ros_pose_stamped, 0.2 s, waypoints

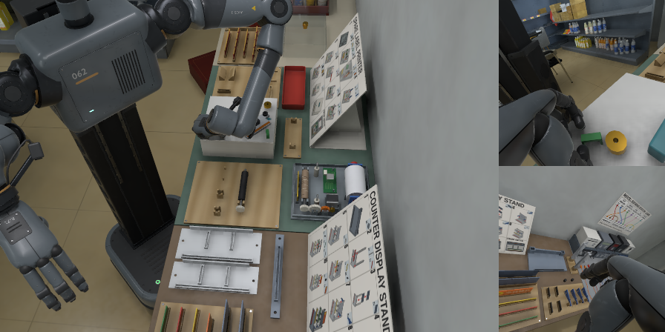R 539 -319 477, 0 0 -100, 100 0 0, 96, tips 17 -13 122, 29 106 123, 6 107 125, -18 107 121. L 151 257 89, -10 34 -93, 94 35 2, 11, tips 17 -27 108, 26 -66 109, 6 -44 74, -13 -40 66. Base. Camera 1017 -272 1125, -50 39 -77, 65 76 -5
right_pose: {position: {x: 0.5386, y: -0.3192, z: 0.4765}, orientation: {x: -0.707, y: -0.707, z: 0.000, w: 0.000}}
right_gripper: {position: 0.0960}
right_thumb: {thumb_x: 0.0168, thumb_y: -0.0127, thumb_z: 0.1219}
right_index: {index_x: 0.0291, index_y: 0.1060, index_z: 0.1235}
right_middle: {middle_x: 0.0056, middle_y: 0.1070, middle_z: 0.1246}
right_ring: {ring_x: -0.0180, ring_y: 0.1068, ring_z: 0.1211}
left_pose: {position: {x: 0.1507, y: 0.2569, z: 0.0891}, orientation: {x: -0.560, y: -0.808, z: -0.112, w: 0.143}}
left_gripper: {position: 0.0113}
left_thumb: {thumb_x: 0.0171, thumb_y: -0.0269, thumb_z: 0.1076}
left_index: {index_x: 0.0257, index_y: -0.0658, index_z: 0.1089}
left_middle: {middle_x: 0.0056, middle_y: -0.0436, middle_z: 0.0743}
left_ring: {ring_x: -0.0131, ring_y: -0.0401, ring_z: 0.0662}
base: {forward: 0.0000, left: 0.0000, turn_left: 0.000}

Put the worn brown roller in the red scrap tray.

right_pose: {position: {x: 0.5386, y: -0.3190, z: 0.4765}, orientation: {x: -0.707, y: -0.707, z: 0.000, w: 0.000}}
left_pose: {position: {x: 0.1508, y: 0.2569, z: 0.1030}, orientation: {x: -0.560, y: -0.808, z: -0.112, w: 0.143}}
left_gripper: {position: 0.0118}
left_thumb: {thumb_x: 0.0173, thumb_y: -0.0265, thumb_z: 0.1079}
left_index: {index_x: 0.0258, index_y: -0.0658, index_z: 0.1089}
left_middle: {middle_x: 0.0056, middle_y: -0.0435, middle_z: 0.0747}
left_ring: {ring_x: -0.0131, ring_y: -0.0401, ring_z: 0.0664}
